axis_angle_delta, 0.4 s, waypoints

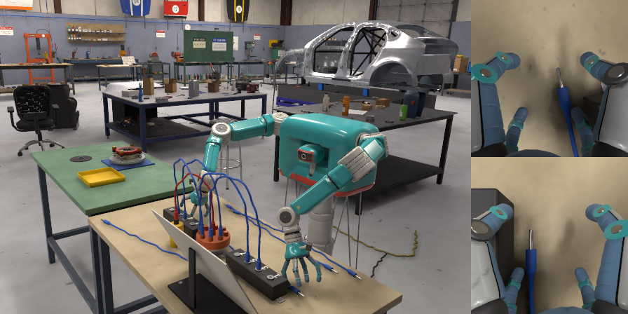R 532 -311 44, 0 -52 -85, -70 60 -37, 105, tips 0 -59 123, 59 0 123, 0 59 123, -58 0 123. L 538 392 45, 12 51 -85, 82 43 37, 90, tips 0 53 124, 51 0 124, 0 -50 123, -51 0 123. Base. Camera 1433 1184 803, -58 -76 -28, -80 60 2

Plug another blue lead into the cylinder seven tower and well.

right position: -0.1 -0.3 -1.5; rotation: 0.43 -0.86 0.28 0.1; gripper: 10.2; thumb: 0.0 0.2 0.0; index: -0.1 0.0 0.0; middle: 0.0 -0.1 0.0; ring: 0.0 0.0 0.0
left position: 0.0 0.3 -1.6; rotation: 0.04 -1.00 0.06 0.1; gripper: 9.5; thumb: 0.0 0.2 0.0; index: 0.4 0.0 -0.1; middle: 0.0 -0.4 0.0; ring: -0.4 0.0 -0.1
base: 0.0 0.0 0.0
